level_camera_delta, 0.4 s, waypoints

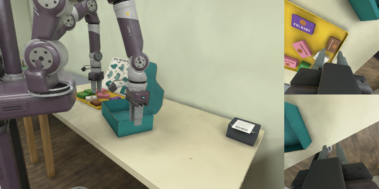R -9 300 591, 0 100 0, 46 0 -89, 30. L -279 347 1081, 0 100 0, -44 0 -90, 40. Base. Camera 451, 2 32 95, 100 -5 0

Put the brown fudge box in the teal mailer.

R500500500 L482492503500529501527 B500500500
